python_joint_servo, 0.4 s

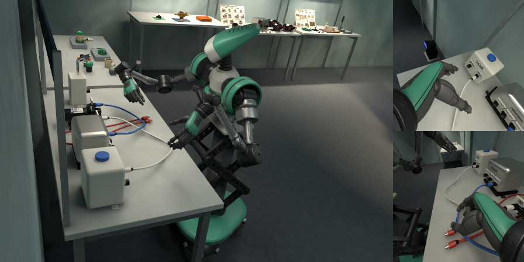R joints 51 34 -22 89 103 -102 -11, 447 -136 135, -58 30 -75, 42 91 4, 19, tips 15 23 124, 15 71 126, 6 43 74, -10 41 66, -22 40 59. L joints 19 47 23 134 39 -101 105, 480 373 227, 68 -42 -61, -33 -91 26, 96, tips 15 12 123, 21 -106 124, 4 -106 125, -13 -107 122, -28 -104 102. Torso joints 234. Base. Camera 976 1512 918, -42 -78 -47, -90 40 13
right.servo_j([0.896, 0.597, -0.385, 1.549, 1.795, -1.788, -0.190])
right.gripper.move(0.019)
right.move_thumb(0.015, 0.023, 0.124)
right.move_index(0.015, 0.071, 0.126)
right.move_middle(0.006, 0.043, 0.074)
right.move_ring(-0.010, 0.041, 0.066)
right.move_little(-0.022, 0.040, 0.059)
left.servo_j([0.323, 0.816, 0.397, 2.339, 0.675, -1.760, 1.839])
left.gripper.move(0.096)
left.move_thumb(0.015, 0.012, 0.123)
left.move_index(0.021, -0.106, 0.124)
left.move_middle(0.004, -0.106, 0.125)
left.move_ring(-0.013, -0.107, 0.122)
left.move_little(-0.028, -0.104, 0.102)
torso.move(0.234)
base.move(0.000, 0.000, 0.000)

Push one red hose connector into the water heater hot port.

right.servo_j([0.992, 0.563, -0.547, 1.408, 1.850, -1.819, -0.404])
right.gripper.move(0.018)
right.move_index(0.015, 0.070, 0.126)
right.move_ring(-0.010, 0.041, 0.065)
right.move_little(-0.021, 0.039, 0.059)
left.servo_j([0.315, 0.811, 0.408, 2.337, 0.678, -1.756, 1.831])
base.move(0.000, -0.002, 0.000)
